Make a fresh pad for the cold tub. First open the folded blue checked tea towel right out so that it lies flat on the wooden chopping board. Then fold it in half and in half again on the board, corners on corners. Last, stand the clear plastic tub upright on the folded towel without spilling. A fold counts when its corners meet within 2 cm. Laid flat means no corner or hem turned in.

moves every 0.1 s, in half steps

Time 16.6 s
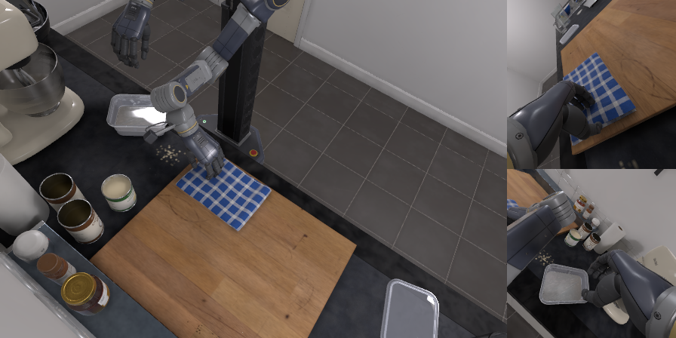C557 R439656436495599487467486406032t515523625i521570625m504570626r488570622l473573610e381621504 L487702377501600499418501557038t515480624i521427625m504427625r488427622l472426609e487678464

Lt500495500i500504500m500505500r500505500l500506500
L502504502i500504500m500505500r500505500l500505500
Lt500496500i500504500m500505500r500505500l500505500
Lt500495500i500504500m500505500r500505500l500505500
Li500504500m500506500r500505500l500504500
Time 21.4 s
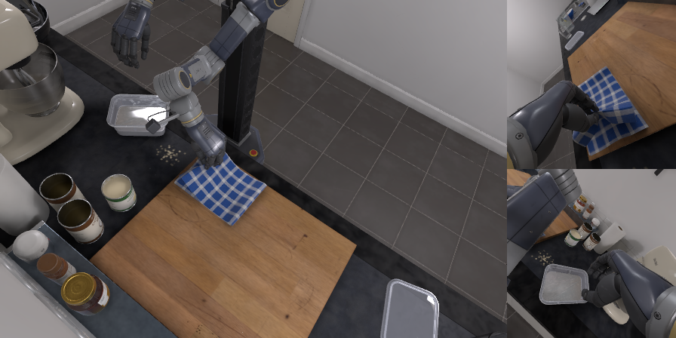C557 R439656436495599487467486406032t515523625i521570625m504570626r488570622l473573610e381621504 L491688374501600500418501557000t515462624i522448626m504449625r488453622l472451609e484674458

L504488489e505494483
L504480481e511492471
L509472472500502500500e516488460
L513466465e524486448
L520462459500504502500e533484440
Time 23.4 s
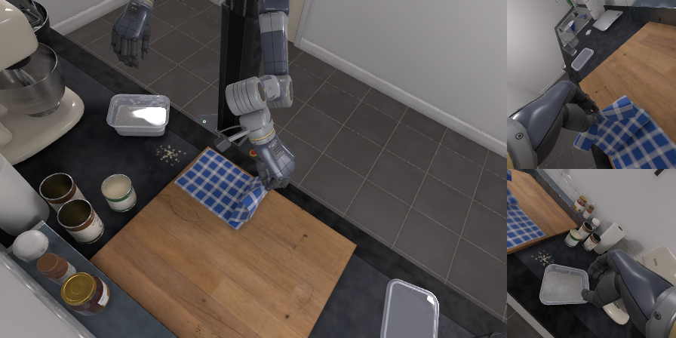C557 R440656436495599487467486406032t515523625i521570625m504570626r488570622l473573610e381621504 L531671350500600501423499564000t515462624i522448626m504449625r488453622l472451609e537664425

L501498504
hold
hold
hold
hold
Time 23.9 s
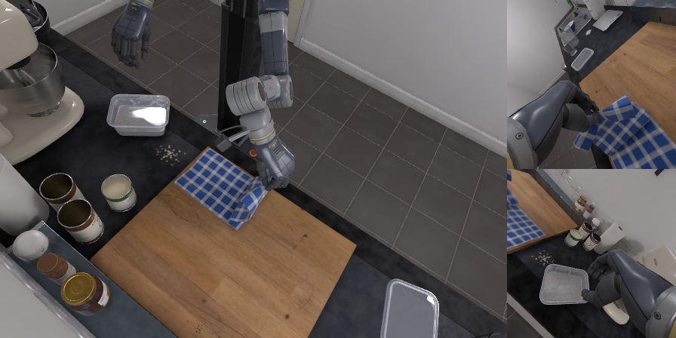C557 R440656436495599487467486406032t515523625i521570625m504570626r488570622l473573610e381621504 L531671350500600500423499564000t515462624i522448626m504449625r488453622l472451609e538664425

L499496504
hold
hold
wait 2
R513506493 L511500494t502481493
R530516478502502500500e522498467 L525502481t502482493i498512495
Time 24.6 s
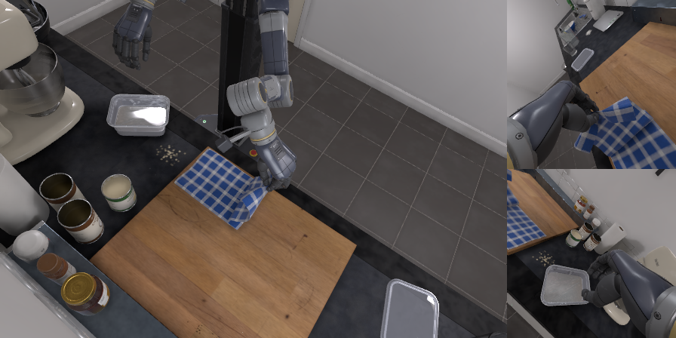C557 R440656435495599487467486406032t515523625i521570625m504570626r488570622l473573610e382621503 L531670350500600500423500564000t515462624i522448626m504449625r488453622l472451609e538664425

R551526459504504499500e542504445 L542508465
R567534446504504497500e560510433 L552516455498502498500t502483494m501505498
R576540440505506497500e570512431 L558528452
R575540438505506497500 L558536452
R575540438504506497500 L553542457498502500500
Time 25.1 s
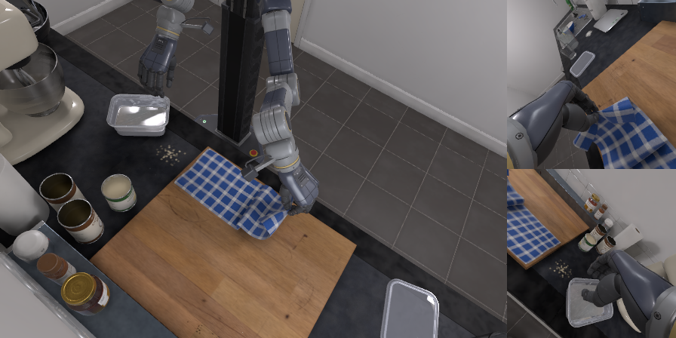C557 R460667419497600493462492408032t515523625i521570625m504570626r488570622l473573610e399623486 L546678336500600500424500564000t515462624i521448626m504449626r488453622l472451609e542660423

R576542440504506497500 L547548462
R575540438504506497500e594512452 L540548467
R575542438504504497500e596510460 L533546473498502500500
R577540438504504497500e605516467 L527540480
R575542438504506497500e609516476 L524536487
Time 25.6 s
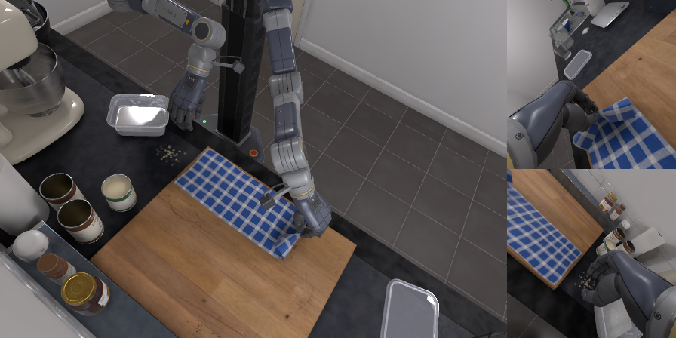C557 R479678403499600498458497409032t515523625i521570625m504570626r488570622l473573610e425628474 L556690328500600500424500566000t515462624i521448626m504449626r488453622l472451609e544658423

R566548442504504497500e609516484 L520534490
R551552447e599518494 L518534490
R533544461 L516530491
R518532476 L513524493
R504516489 L506512499
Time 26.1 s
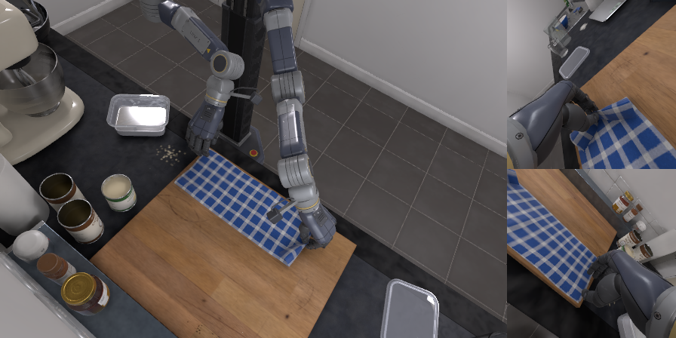C557 R492691390500600500456500410032t515523625i521570625m504570626r488570622l473573610e448632472 L561699324500600500424500566000t515462624i521448626m504449626r488453622l472451609e544657422

hold
hold
R499498504500502500500
hold
hold
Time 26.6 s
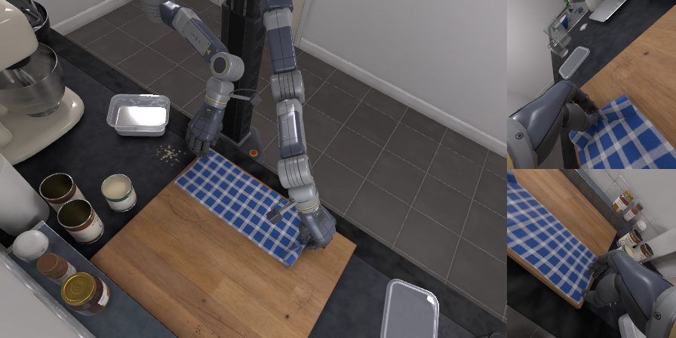C557 R492691390500600500456500410032t515523625i521570625m504570626r488570622l473573610e449632472 L561700324500600499424500566000t515462624i521448626m504449626r488453622l472451609e544656422

hold
hold
hold
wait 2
R499514504
R499532504
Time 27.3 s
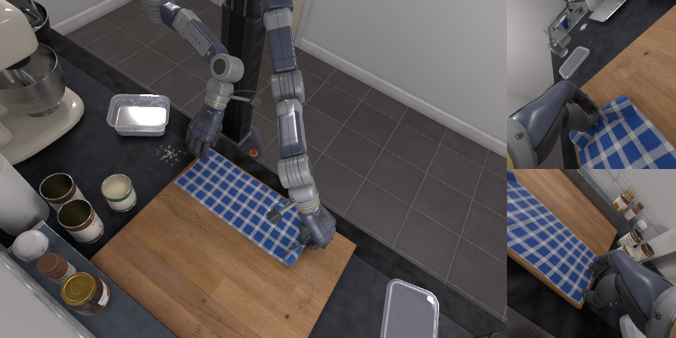C557 R491693390500600500456500410032t515523625i521570625m504570626r488570622l473573610e449633472 L561700324500600499424500566000t515462624i521448626m504449626r488453622l472451609e544656422

R499542504
R499544504
R499536504
R501522504
R501508504
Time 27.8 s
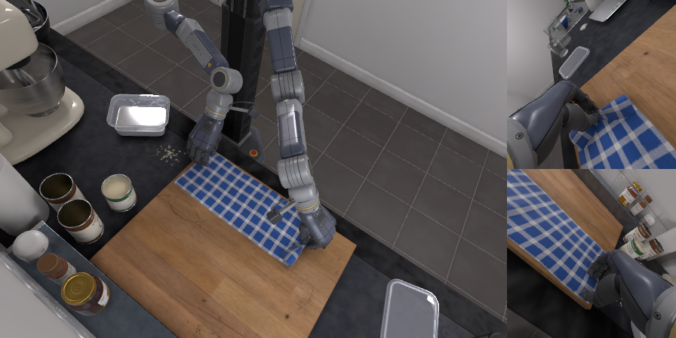C557 R491702389500600500456500410031t515524624i521570625m504570626r488570622l473573610e452638473 L561700324500600499424500566000t515462624i521448626m504449626r488453622l472451609e544656422

hold
R499502504
Rt501499500
Li499512496
Lt501491497i500505498m500499499r499495500l499494501
Rm500500499 Lt500504500i501489501m500489500r499487501l498486501
Rt502499500 Lt500513500i500483500m500485500r499478500l499479501
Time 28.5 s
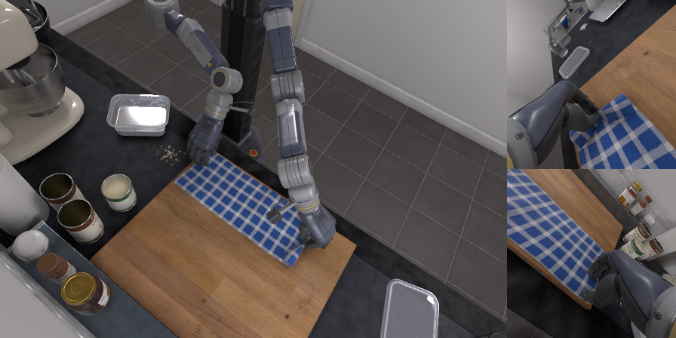C557 R492702389500600500456499410031t514523624i521570625m504570625r488570622l473573610e452638473 L561700324500600499424500566001t515463624i521448626m504447625r487448622l471446610e544656421

Lt500515500i500481500m500487499r500482500l500484500
Li500485498m500489500r501489499
Lt500505500i500494498r501495499l502495499
Rm500500501
Rt501502500i500499500r500496500l500495500 Li500501500r500499500
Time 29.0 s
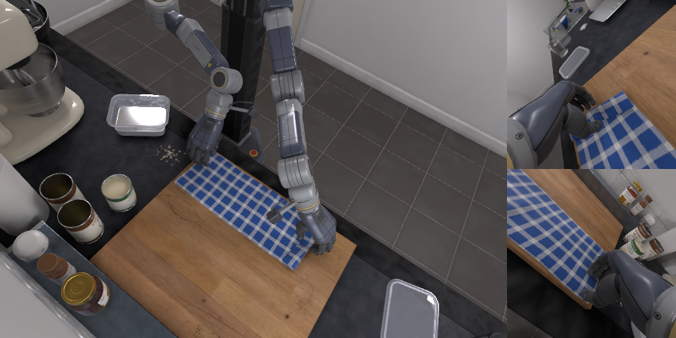C557 R491702390500600500456500410032t515523624i521570625m504570625r488570622l473573610e452638473 L561700324500600499424500566032t515477624i521430625m504430625r488429621l472428609e544656422

Rt501507499i500497500m500499500 Ll500499500
Rt501509498i500496499r500496500
Rt501507499m500498500r500497500l500498500
Rt500502500i500499500l500498500
Rt500498501
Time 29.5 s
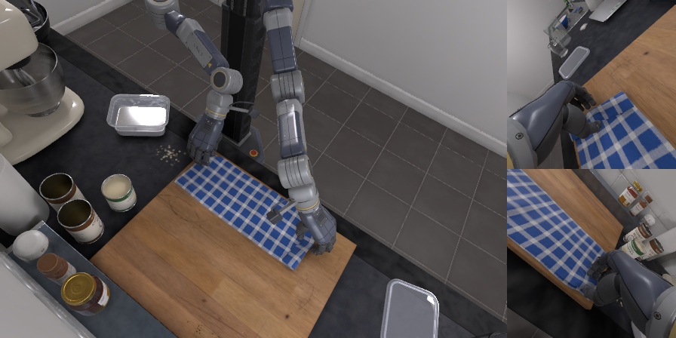C557 R492702389500600500456500410022t516531623i521567624m504569625r488565622l472568610e452638474 L561700324500600499424500565032t515477624i521430626m504430625r487429621l472427609e544656422

Rr500499500
Rr500498500l500499500
Rl500499500 L500500502
L509506496500504500500
Rt499498500l500499500 L518510490500508498500
L529508484496512499500
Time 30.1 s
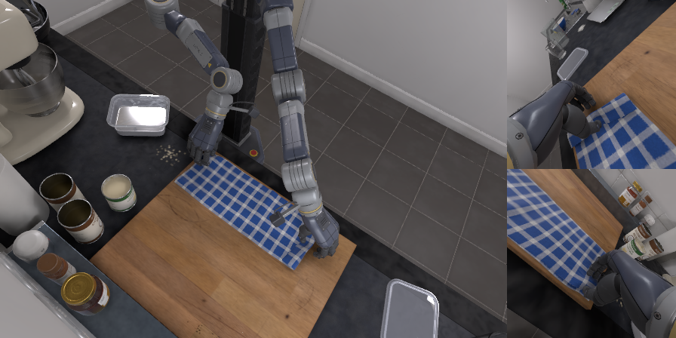C557 R492702389500600500456499410023t515529623i521567625m504569625r488563622l472565610e452638473 L564702322501600499427501569032t515477624i521430626m504430625r487429621l472427609e544655421

Rt499498501 L538500478491516498500
Rt500498501 L544496477489516496500
L542496477485518495500
Rm500499500 L542492477480518492500
L537488480480516492500
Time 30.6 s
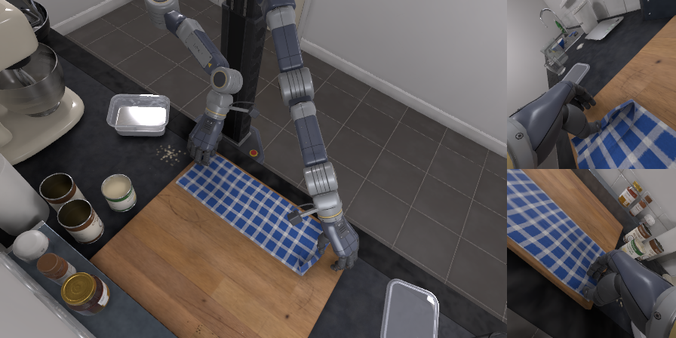C557 R492702389500600500456499410024t515529624i521567625m504568625r488563622l472565610e452638473 L576701314504599486440514578032t515477624i521430626m504430625r487429621l472427609e549653421

L524466489489510496500
Rr500499500l500499500 L512452498500508500500
L503456505504514499500
L499474515504522499500
L496488521506530499500
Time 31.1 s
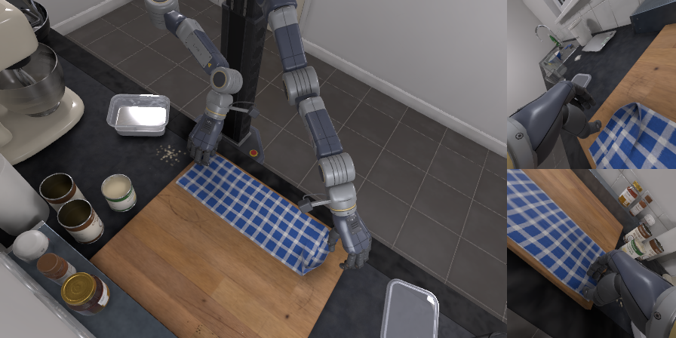C557 R492702389500600500456500410024t515529624i521567625m504568625r488562622l472564610e452638473 L578693314503599485450514585032t515477624i521430626m504430625r487429621l472427609e553653422

L496490521506534499500
L494492522504534499500
L495492524504534499500
L493492526506536499500
L493492526506536499500
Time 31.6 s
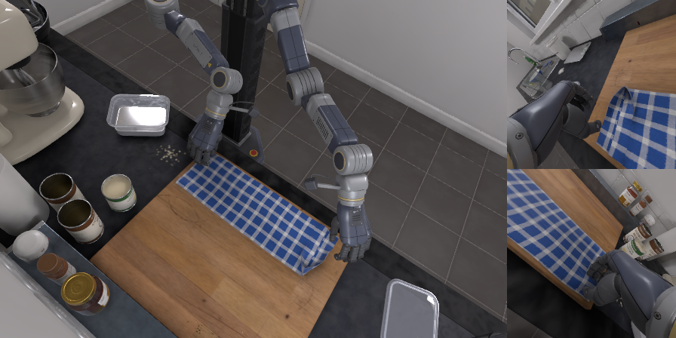C557 R492702389500600500456500410024t515529624i521567625m504568625r488562622l472564610e452638473 L576691320500600490483510598032t515477624i521430626m504430625r487429621l472427609e556656426

L493494524506534499500
L495494524504534499500
L495492524504536499500
L495492524506536499500
L493494524506534499500
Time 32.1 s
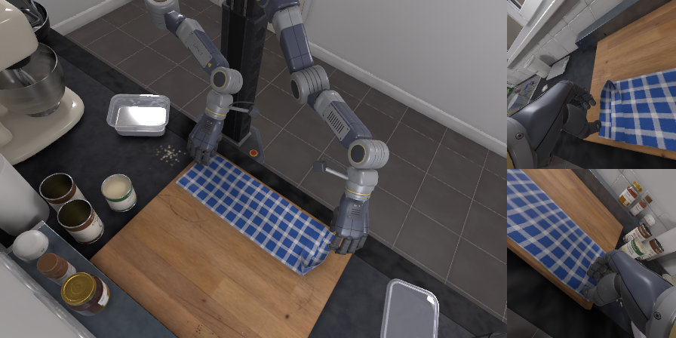C557 R492702389500600500456500410024t515529624i521567625m504568625r488562622l472564610e452638473 L575690325499600495516505599032t515477624i521430626m504430625r487429621l472427609e559655426

L493494526506534499500
L495494524506534499500
L496494521504530499500
L497494515502518500500
hold
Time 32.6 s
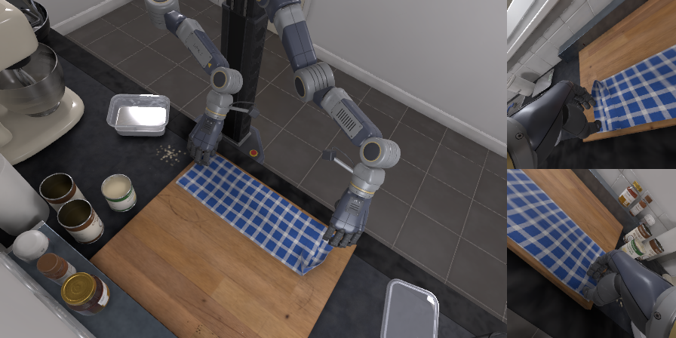C557 R492702389500600500456500410024t515529624i521567625m504568625r488562622l472564610e452638473 L574689330499600499539501592032t515477624i521430626m504430625r487429621l472427609e561651425

hold
hold
L485510507497500495500t500507500i500493500m500493500r500493500l500493500e498522511
L469524510494500489500e492548522
L458536513491498485500
L456538513491498484500
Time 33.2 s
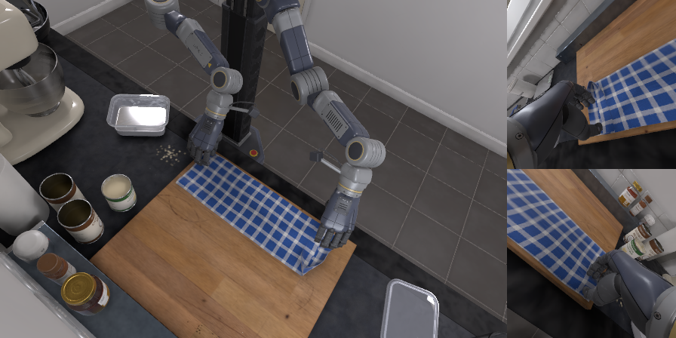C557 R492702389500600500456500410024t515529624i521567625m504568625r488562622l472564610e452638473 L569694331506600495539502592045t515483624i521423626m504423625r487423622l472421609e560660429

L469538508494500489500
L490532502
L507524496498500498500
L516518491498500498500
L524508487497500496500
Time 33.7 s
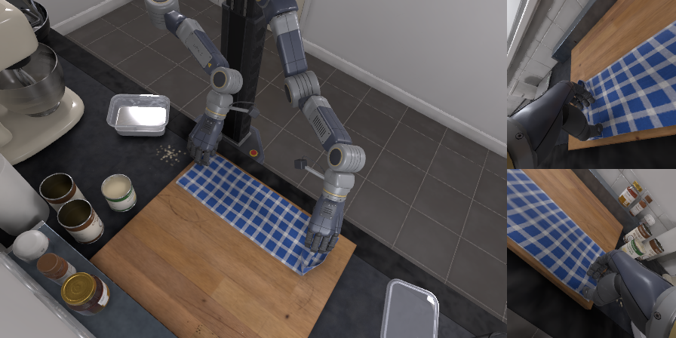C557 R492702389500600500456500410024t515529624i521567625m504568625r488562622l472564610e452638473 L567702330512599491539503592046t515484624i521423626m504423625r487422622l472421609e557665432

L529502484497500495500
L531502482497500495500
L533502479497500495500t499499500
L533500481t498499500
L531496483497500496500t498499500
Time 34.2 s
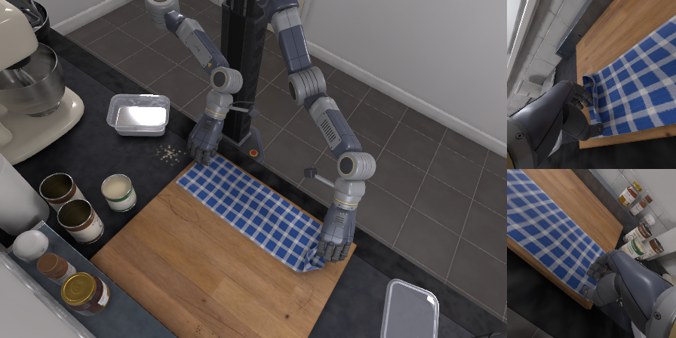C557 R492702390500600500456500410024t516528624i521567625m504568625r488562622l472564610e452638473 L574702325516598490539503592046t516484624i521423626m504423625r487422622l472421609e559656427

L525474491t497499500
L514454499
L499448515504500511500t499500500
L487458529513500522500t501501500
L482468534515502524500
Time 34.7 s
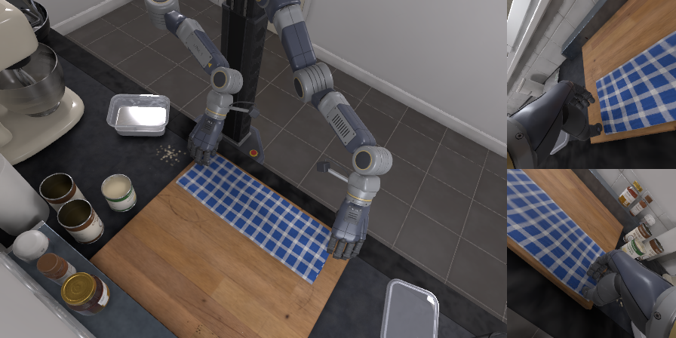C557 R492702389500600500456500410024t516528624i521567625m504568625r488562622l472564610e452638473 L577693325509599493539503592045t514483624i521423626m504423625r487422622l472421609e561651425

L482478530512502520500
L487488519507500513500
hold
hold
hold
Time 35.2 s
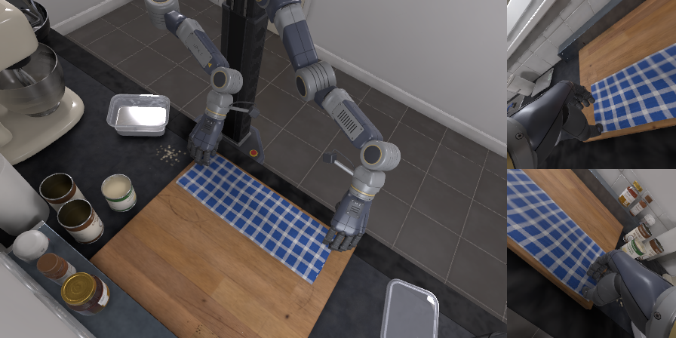C557 R492702389500600500456500410024t516528624i521567625m504568625r488562622l472564610e452638473 L574690329499600499539501592046t515484624i521423626m504423625r487422622l472421609e562650424

L499514504t500495500i500505500m500505500r500505500l500504500
L501532506498500500500
L501546506496500501500t500495500i500506500m500505500r500505500l500504500
L501548506496500501500t500496500m500503500r500503500l500504500
L499538506i500503500m500501500r500502500
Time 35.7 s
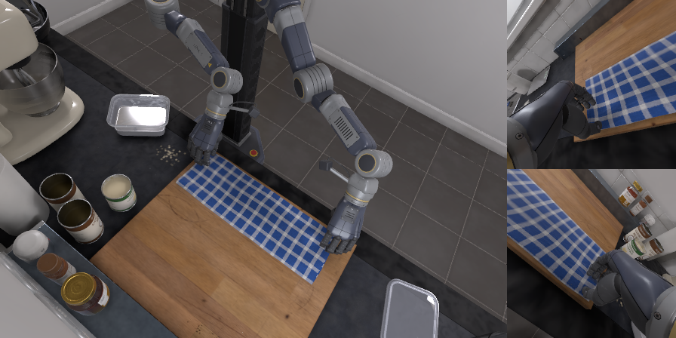C557 R492702389500600500456500410024t516528624i521567625m504568625r488562622l472564610e452638473 L575699329499600497539503592035t515479624i521429626m504428625r487428622l472425609e561653426

L499522504498500500500i500501500m500501500
L499508504t500496499i500504499m500502499r500507500l500507500
Lt500499500i500499500m500501500r500501500l501500500
Li500499500r500499500l500499500
hold
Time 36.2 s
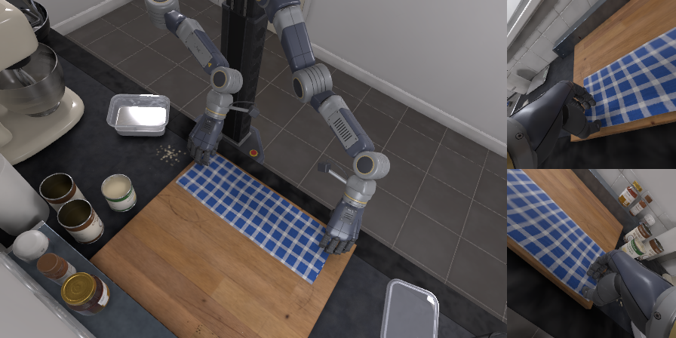C557 R492702390500600500456500410024t516528624i521567625m504568625r488562622l472564610e452638473 L575702329499600496539504592031t515476624i521430625m504430625r487431622l473429609e561654426

hold
Rt499501500i500499500 L498502500t500497500i500504500m500504500r500505500l500504500
R499500504t500507499i500496500m500498500 L496502499t500496500i500505500m500505500l500505500
Rt500514496i500492498m500496499 L495502497i500505500m500505500l500505500
Rt501518494i500490497m500494498 L496502499t500496500i500505500m500505500r500504500l500504500
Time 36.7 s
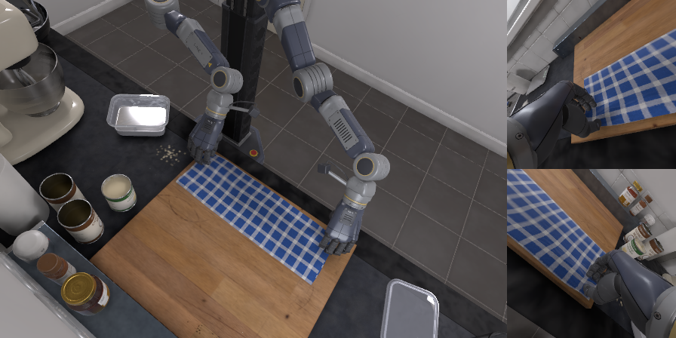C557 R492702390500600500456500410016t516533623i521564625m504566625r488562622l472564610e452638473 L575702328499600497539504592025t515475624i521434625m504434625r487434622l472432609e561652425

Rt501515495i500491498m500494499r500498500l500498500 L496502499t500496500r500503500
R498498502 L496502499t500496500
Rr500498500 Lt500495500
Ri499496499m500497499r500497500l500497500 Lt500493498i500504499m500502499r500507500l500507500
Rt500500501i499498500m500498500 Lt501486497i500508498m500504499
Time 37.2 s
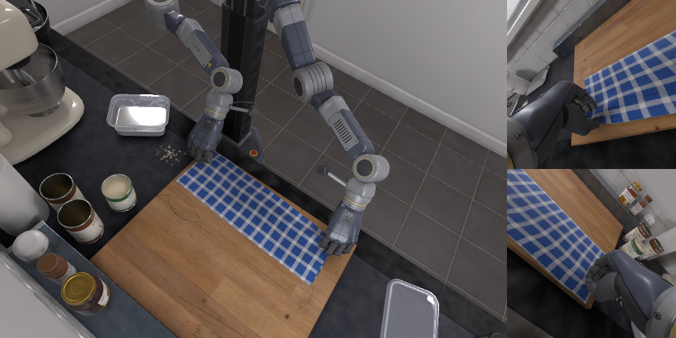C557 R492702390500600500456500410000t517545619i521557624m504561624r488559622l472561610e452638473 L574702327499600497539504592015t516469624i521439625m504438625r487440622l472438610e560651424

Rt499497502i500499500 Lt501484495i500510497m500506498r500506500l501507500
Rt499495502i500500501r500498500l500498500 Lt500489497i500506498m500504499r500503500
Rt499495502r500498500 Lt500496499r500503500l500503500
Rt499495502i500501501l500498500 Lt499501500i500501500
Rt500496502i500502500m500500501 Lt499503501m500500501
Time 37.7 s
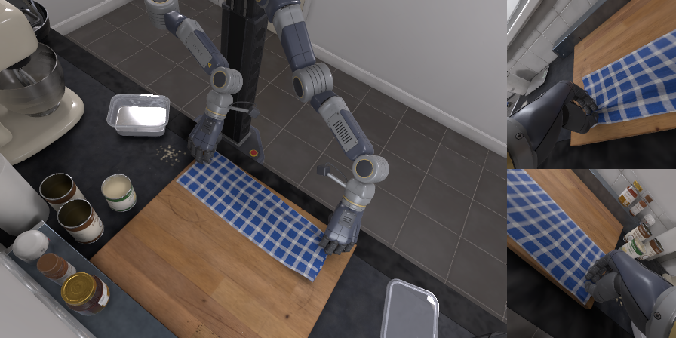C557 R492702390500600500456500410004t515539622i521557625m504560624r488556622l472558610e452638473 L574703327499600496539504592002t516461622i521444624m504443624r487446622l472444610e560651424

Rt500496502r500499500 Lt499504501i500500501r500501500
Rl501499500 Lt499504502i500499501m500499501
Rr500499500 Lr500501500l501501500
Rr500499500 L499498504t500503501r500501500
Lm500500501r500502500l500502500
Rt500498500 Lt500501500i500501500m500501500
R498500502t500495501i500503501m500503501r500504500l499503500 L499498504t500495499i500504499m500502500
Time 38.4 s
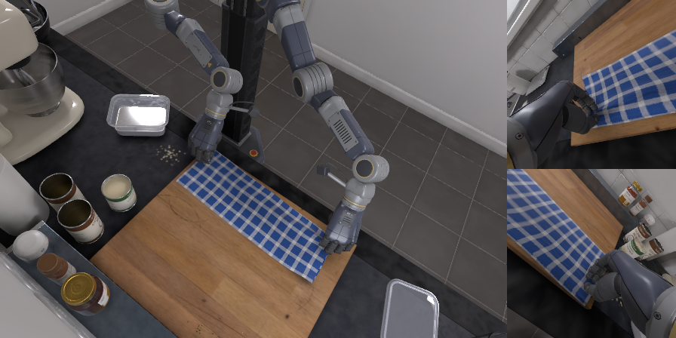C557 R492702390500600500456500410006t515537624i521559625m504559625r488555622l473557610e452638473 L574702327499600496539504592006t516464623i521443625m504443625r487448622l472446610e560651424

Rt500490501i500508501m500508501r500509500l499510500 L498496502t501488496i499508498m500504499
R498500502t500487501i500511501m500511501r500514500l500514500 Lt501484494i499509496m500505498
R496500501t500487500m500511500r500509500 L496494501t501486495i499509497r500501500l500501500
R496500501t500488500m500509500r500508500l501508499 Lm500504499
R498500500t500490500 Lm500503499
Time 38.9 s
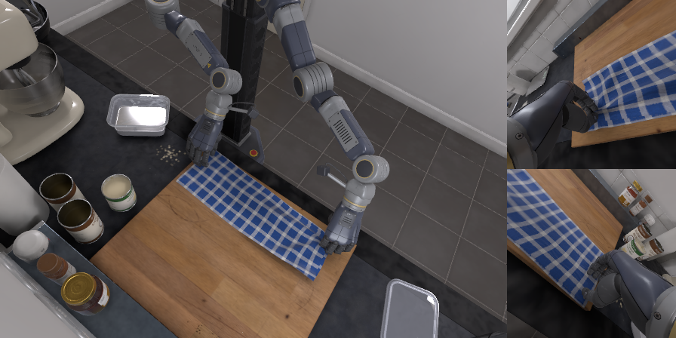C557 R491702389500600500456500410030t515525624i521569625m504571625r488569622l473572609e452638473 L574702327499600497539504592000t515460623i521446625m504446624r487449622l472447610e560650424

R498500502i500502500m500504501l500502500 Lt502486495i500510497m500504499r500501500l501501500
R498500502 Lr500501500l501502500
R498498502 Lt502485494
R498494502t500503500i500498499m500501500r500495500l500494500 Lt501484494i499511496m500504499r500502500
R498490502t500510499i500494499m500499500 Ll500501500
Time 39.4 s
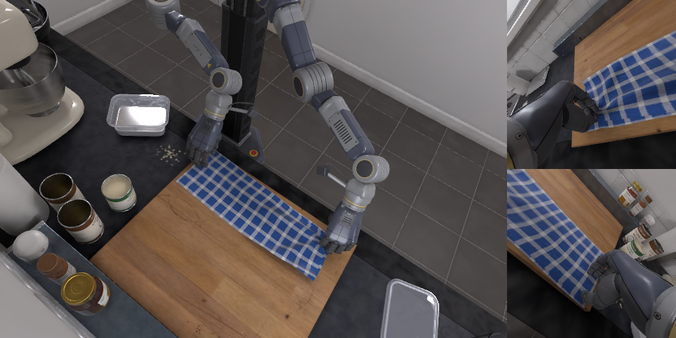C557 R491702389500600500456500410036t515520624i521570625m504572625r488570622l473572609e453638473 L574702327499600497539504592000t516460623i522446625m504447624r487450622l473449610e560650424

R498488502t501518497i500490498m500496499
Rt501519496i500491498m500495499 Lt501483494m501505498r500501500l500501500
Rt500495501i500505501m500499500r500505500l500505500 Li498511496
Rt499488503 Lr500501500
Rm500502501 Li498512495m500505498l500501500
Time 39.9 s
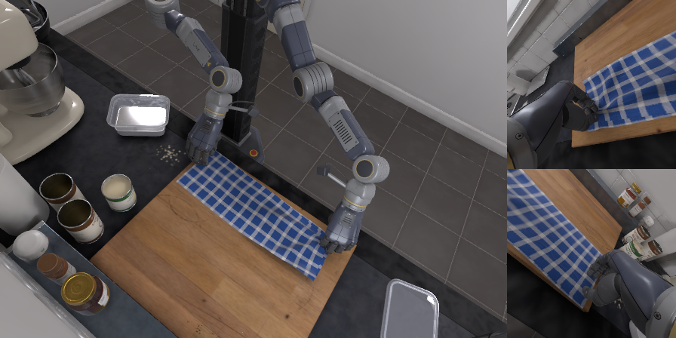C557 R491701388500600500456500410024t516529623i521567625m504569625r488569622l472571609e452637473 L574702327499600496539504592000t516460624i521446626m505447625r487452622l473450610e560650424

Lt502483493i499513495r500501500
hold
hold
L497498507t502482493m500505498
hold
hold
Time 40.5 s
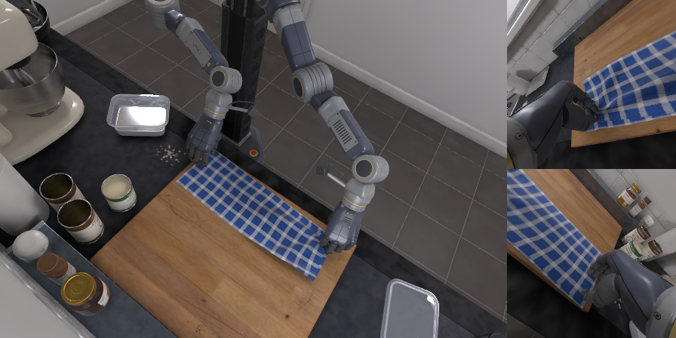C557 R491701388500600500456500410031t515523625i521570625m504570625r488571622l472572609e452637473 L574702327499600496539504592000t515460624i521446626m504448625r487453622l473451610e560650424

Lm501506498
hold
L497490505i499513495
R499496504498500500500 L494478501m500505497
R499494506496500501500 L491466498498500500500
L489454494i499513495m500505497
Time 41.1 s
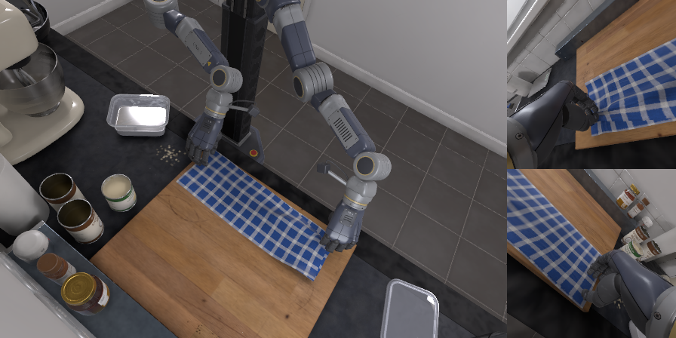C557 R491700388499600498456498410031t515523625i521570625m504570625r488571622l472572609e451637473 L573697326498600496539504592000t515461624i521446626m504449625r487453622l473451610e560650424

R499496504498500500500 L489454496498500498500
R499496504496500503500 L489460498
L494476499
hold
L499496504
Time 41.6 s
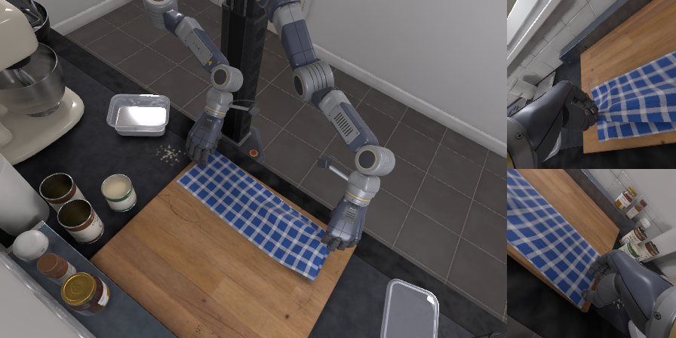C557 R491700388498600497456496410031t515523625i521570625m504570625r488571622l472572609e451637473 L571691324499600495539505592000t515461624i521447626m504449625r487453622l473451610e560648423

hold
hold
hold
R511498504500496500500i500501500m500501500l500501500
R522500506
R522502506498496500500
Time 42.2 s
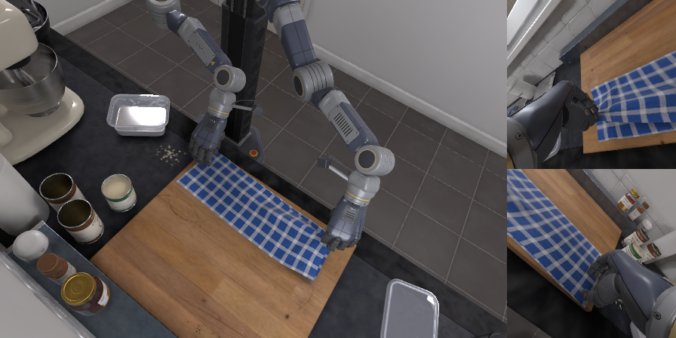C557 R493700389498600497457496410032t515523625i521571625m504571625r488571622l472573609e453637473 L571691324499600495539505592000t515461624i521447626m504449625r487453622l473451610e560648423

R517506505498496500500
R509510504
R503510504
R499506504
hold
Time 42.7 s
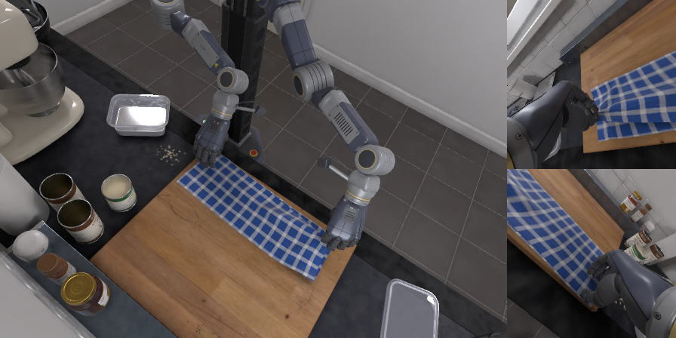C557 R496702389498600496459496409032t514523624i521571625m504571625r488571622l472573609e456638474 L571691325499600495539505592000t515461624i521447626m504449625r487453622l473451610e560648423

hold
Rt501499500
Rt501504500i500496500m500496500r500496500l500496500
R496502501t501505500i500495500m500495500r500495500l500495500
R496500499i500495500m500495500r500495500
R495500497t500505500i500495500m500495500r500495500l500495500
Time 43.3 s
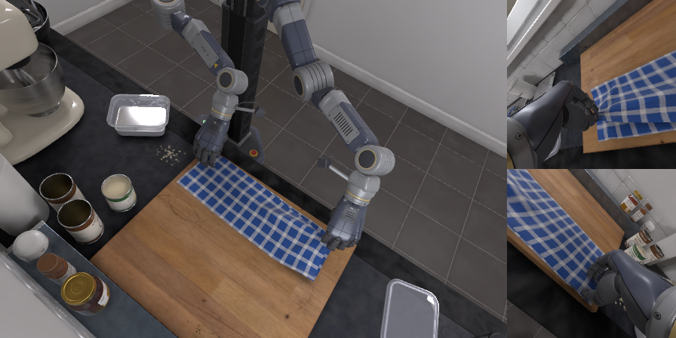C557 R496702388498600496459496409024t515527624i521566625m504566625r488566622l472569609e456638474 L571691325499600495539505592000t515461624i521447626m504449625r487453622l473451610e560648423

R496500499t500501500i500499500m500499500r500495500l500494500
R496500499t501507498i500497499m500498499r500495500l500494500
R496500499t500503500i500499500m500498500r500500499l500499500
R496500501t501507498i500496499m500498499r500497500l500497500
Rt501511497i500494498m500497499
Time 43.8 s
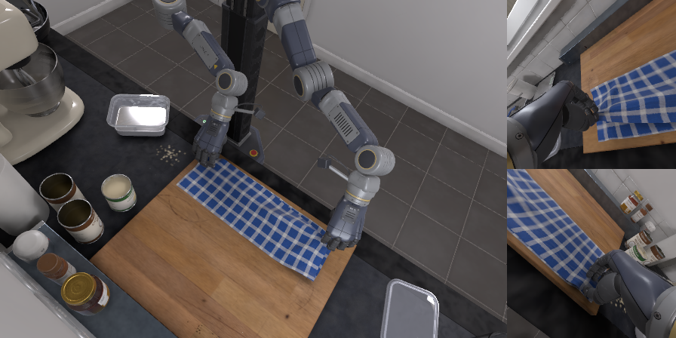C557 R495702387498600496459496409015t515532624i521562625m504563625r488561621l472563609e457638474 L571691324499600495539505592000t515461624i521447626m504449625r487453622l473451610e560648423

Rt502517494i500490497m500495498r500496500l500496500
Rt501512496i500493498m500496499
Rt500505499i500497500
R499498504t500499501r500498500l500499500
Rt499497502i500501501m500500501l500498500
